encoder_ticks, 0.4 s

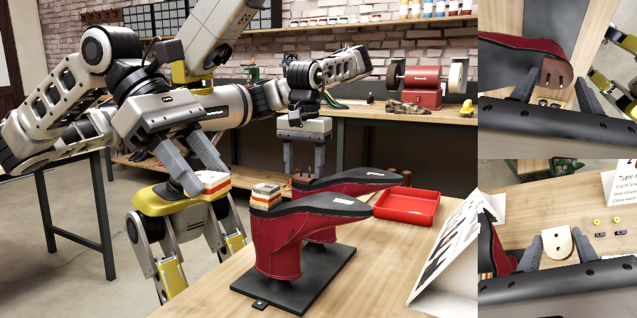R joints 91 57 -59 83 -96 79 2, 587 -320 311, 62 25 -74, 39 -92 0, 48. L joints 114 26 -98 105 111 -87 5, 388 58 196, 0 0 -100, -95 -31 0, 60. Torso joints 331. Base. Camera 982 -568 462, -77 58 -26, 61 79 -4
3085,2694,1372,2995,960,2952,2076,48,3342,2343,928,3241,3314,1060,2101,60,331,0,0,2048

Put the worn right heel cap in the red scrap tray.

3084,2695,1372,2994,960,2951,2075,35,3377,2307,964,3177,3359,1008,2087,60,331,0,0,2048
